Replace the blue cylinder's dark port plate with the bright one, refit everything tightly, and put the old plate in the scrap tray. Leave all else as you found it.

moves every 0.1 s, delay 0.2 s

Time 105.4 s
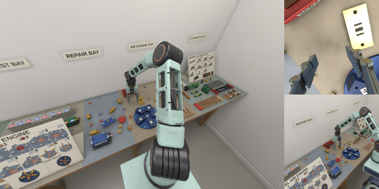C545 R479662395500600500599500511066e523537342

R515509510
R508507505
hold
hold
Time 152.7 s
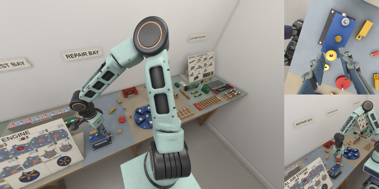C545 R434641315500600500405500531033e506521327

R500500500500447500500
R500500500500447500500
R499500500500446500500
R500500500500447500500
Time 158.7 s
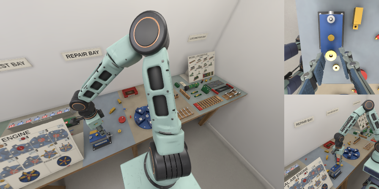C545 R434641315500600500425500566033e504518323

R500501500500447500500
R500501500500447500500
R500500499500447501500e508521521
R500500500500447501500
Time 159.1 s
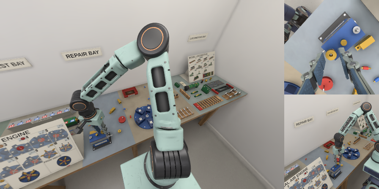C545 R434641315500600500400500501033e507524330

R500500500500447500500
R500500500500447500500
R500500500500447500500e504523517
R500501500500447500500
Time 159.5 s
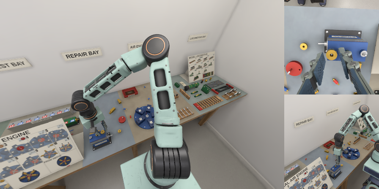C545 R434641315500600500438500422033e511535340

R500502500500450500500
R500502500500466500500
R500502500500485500484
R500501500500502500500
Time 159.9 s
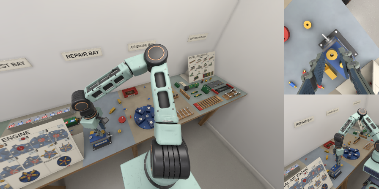C545 R434641315500600500501500400033e512542345

R500500500500516500500e499496497
R500500501500534500500
R500500501500548500500
R500500501501554500491e496479486
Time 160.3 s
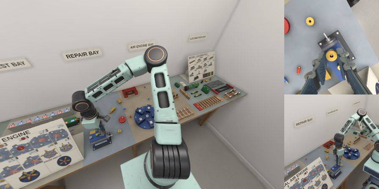C545 R434642315500600500504500400024e511543345

R500500501501554499500
R500500501500555499500
R500500500501554499500
R500500500501554499500e492478480
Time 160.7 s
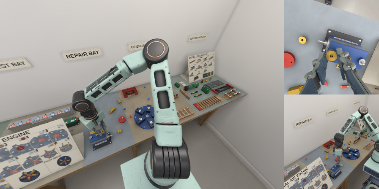C545 R434642315500600499427499432023e510532338

R499500500501554499500
R499500500500555499500
R499500500500554500500e492482479
R499500500500554500500
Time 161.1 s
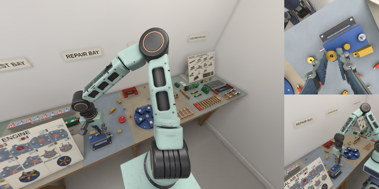C545 R434642315500600500400500497023e507525331

R499500500500554499500
R499500500500554499500
R499500500500554499500e490487479
R499500500500554500500
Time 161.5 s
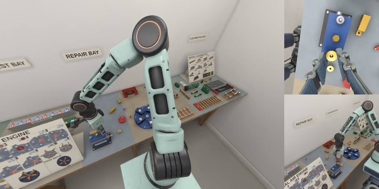C545 R434642315500600500437500577023e502516319

R499500500500554500500
R499500501500553500500e491491482
R499500501500554500500
R499500501500554500500
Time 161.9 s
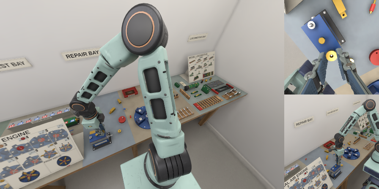C545 R435642315500600500513500599023e498511311

R499500501500553499500
R499500501500553499500e493496486
R499500501501554500500
R499500501501554500500
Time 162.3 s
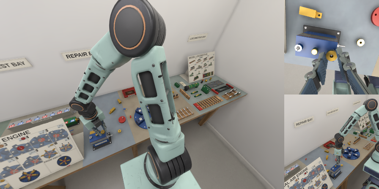C545 R435642315500600499581500558023e494509304

R499500501501554499500
R499500501500554499500
R500500501500550500500e495498492
R500500501501531500500
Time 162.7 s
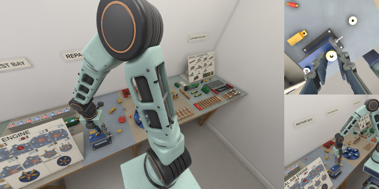C545 R434641315500600500600500491023e492507299

hold
hold
R500500501500500500500
hold
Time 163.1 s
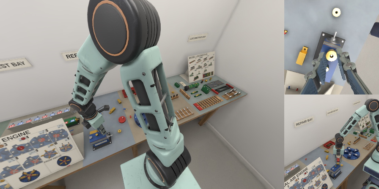C545 R435642315500600500584500445023e490507296

R500500501500498500510
R500500501500491500500
R500499500500481500500
R500499499500466500500
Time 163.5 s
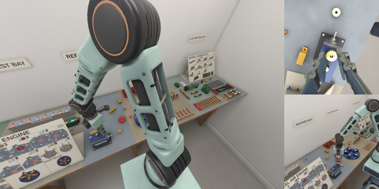C545 R434642315500600500585500447030e491507297

R501499500500453500500
R501499500500447500500
R500499500500447500500
R500500500500446500500e508505516
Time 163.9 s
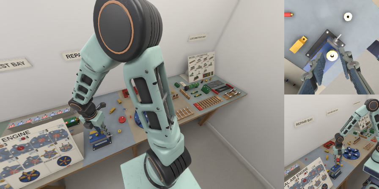C545 R434641315500600500600500490033e492507299

R500501500500446500500
R500500500500447500500
R500500500500447500500
R500500500500447500500e509507519
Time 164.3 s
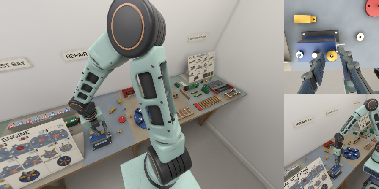C545 R434641315500600500576500565033e495509305

R500500500500447500500
R500500500500447500500
R500500500500447500500
R500500500500447500500e510513522
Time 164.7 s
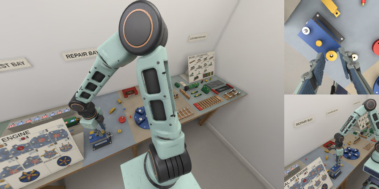C545 R434641315500600500505500600033e499512312

R500500500500447500500
R500500500500447500500
R500501500500446500500
R500501500500447500500
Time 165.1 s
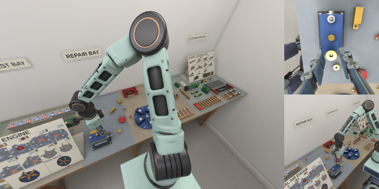C545 R434641315500600500425500566033e504518323

R500500500500448500500e509520524
R500500500500447500500
R500500500499446500500
R500500500499447500500
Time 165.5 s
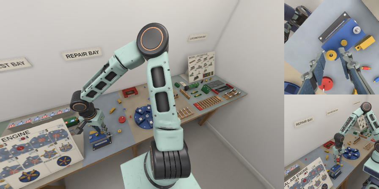C545 R434641315500600500400500492033e508527333

R500500500500447500500
R500500500500447501500e505522516
R500501500500447501500
R500501500500447500500
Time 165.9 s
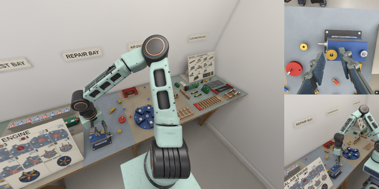C545 R434641315500600500430500429033e510533339

R500501499500450500500e501521513
R499502499500466500500
R500502501500485500479
R500501500500502500500
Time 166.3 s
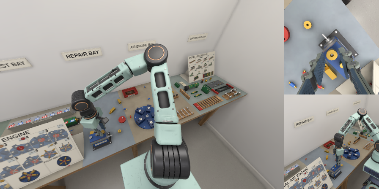C545 R434641315500600500507500400033e512544346

R500500500500516500500
R500500501501532500500
R500500501500545500500e498484490
R500500501500550500500
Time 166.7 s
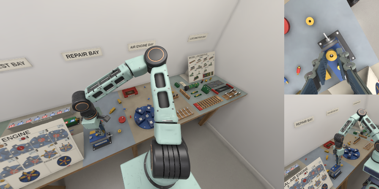C545 R434642315500600500497500400023e511541344

R500500501500551500500
R500500500500551499500e495480485
R500500500500550499500
R500500500500551499500
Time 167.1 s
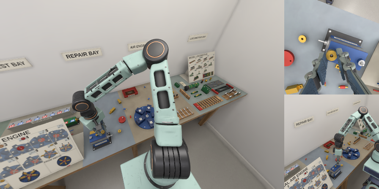C545 R434642315500600500430499428023e510533339

R500500500501551499500e493481482
R500500500501550499500
R499500500500550499500
R499500500500550499500
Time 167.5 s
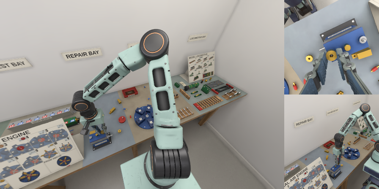C545 R434642315500600500400500497023e507525331

R499500500500551500500
R499501500500551500500e491486481
R499501500500550499500
R499501500500550499500
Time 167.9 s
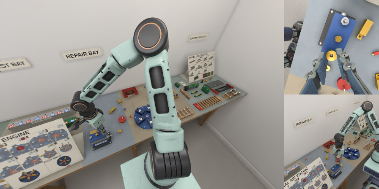C545 R434642315500600500420500560023e504519324

R499501500500550500500
R499501500500551500500e492490482
R499501500500551500500
R499501501500550500500
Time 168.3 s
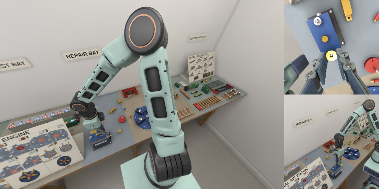C545 R435642315500600500493500600023e499512313

R499501501500550500500
R499501501500551499500
R499501501500549499500e493496488
R499501501501535500500
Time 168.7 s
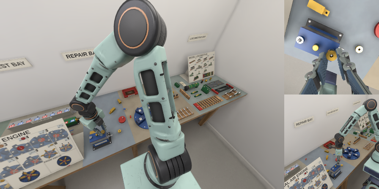C545 R435642315500600499563500577023e495509306

R499501501501520500500
R500501500500510500500
hold
hold
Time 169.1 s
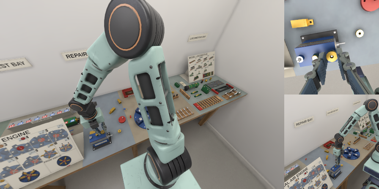C545 R434642315500600500590500544023e494508303

R500500499500500500514
hold
hold
hold
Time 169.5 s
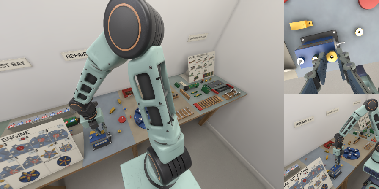C545 R434642315500600500591500541023e494508303

R500499501
R500493501
R501485501500498500500
R506481503500489500500
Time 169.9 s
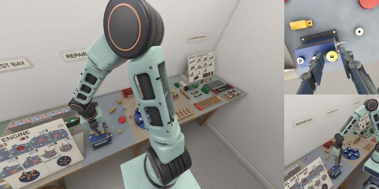C545 R434641315500600500591500541037e495508302

R512481507500477500500
R518488511500464500500
R522496514500455500500e521498506
R524501515500451500500e522501510
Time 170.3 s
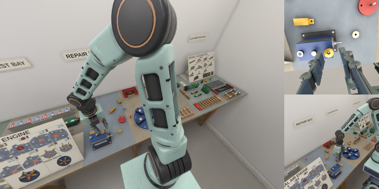C545 R438633317500600500578500562037e502505299

R525502516500450500500
R524506515500451499500
R522514515500454499500
R516530511500466500500
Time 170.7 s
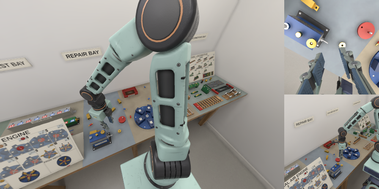C545 R449634324499600500517500599037e511505303

R510543507500478500500
R504549502500489500500
R501549500e474523530
R500537500e477518521
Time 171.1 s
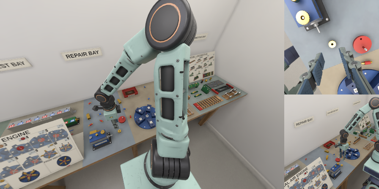C545 R455645328500600499473500596037e512511314

R500523500e484511511
R500510500e492505503
Re497501499
hold
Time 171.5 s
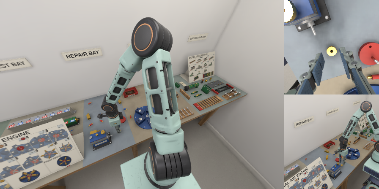C545 R455662328500600499470501595037e504519324

hold
R500507500
R500513500
R499514500
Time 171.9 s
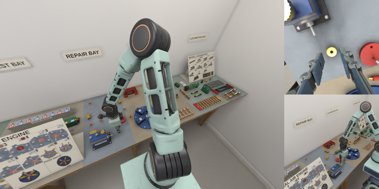C545 R455663328500600500470500596037e503519324

R500511500
R500506500
hold
hold
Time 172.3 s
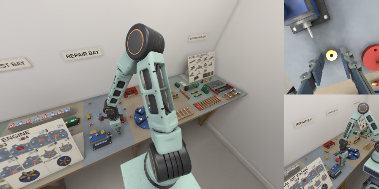C545 R455668328500600500470500596037e499522326

R500499500501500500480
hold
hold
hold
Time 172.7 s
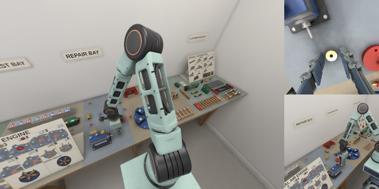C545 R455668328500600500470499596029e498522326

hold
hold
R500500500500500500492
hold
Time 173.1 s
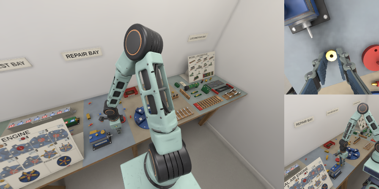C545 R455668328500600500470499596023e498522326

hold
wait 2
R500492500
R500480500
R501463500
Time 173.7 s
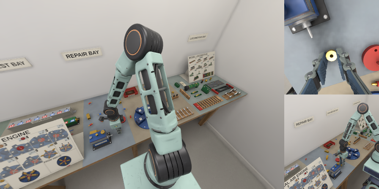C545 R455668328500600500470499596023e498522326

R500449499499499500500e535477477
R497443498499492499500e535478474
R493443496499483499500e529481473
R486455492499469500500e519491487
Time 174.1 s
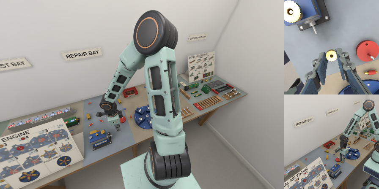C545 R455653328500600501470499595023e508514318

R480469489499455500500e511502505
R476483488500448500500e504512520
R476492488500447500500
R476497487499448500500
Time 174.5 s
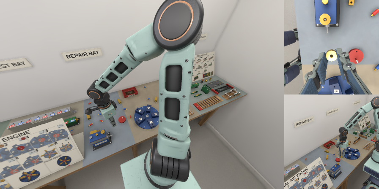C545 R449634325500600500432500573023e517509312

R476500487499447501500
R477501488500448501500
R477500487500447501500
R477500487500447500500
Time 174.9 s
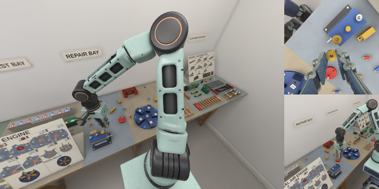C545 R438632318500600500400500492023e513520327

R476500488500447501500
R476500488500447501500e480527520
R477499487500448501500e478528518
R478500488500449500500
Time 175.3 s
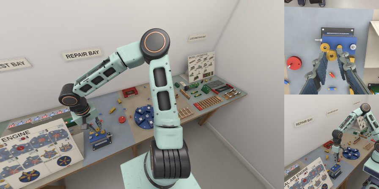C545 R429632314500600500429500429023e507528334

R479500489500454500500
R486503492500469501500
R493504496500484501500
R499503499
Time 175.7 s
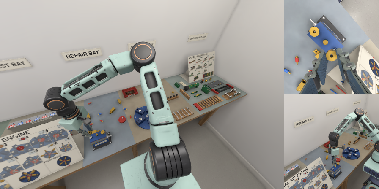C545 R418632308501600500503500400023e496540341

hold
R500500500500500500500
hold
R500500500
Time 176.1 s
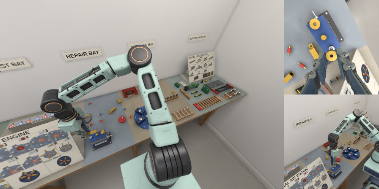C545 R417633308500600500512500401023e495541341

R500502500
R500504500
R500505500
R500505500
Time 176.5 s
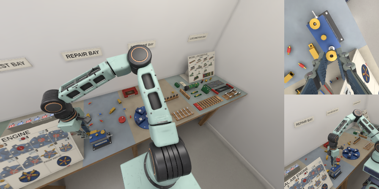C545 R417634308500600500512500401023e495542341

R500505500
R499505500
R499505500
R500505500
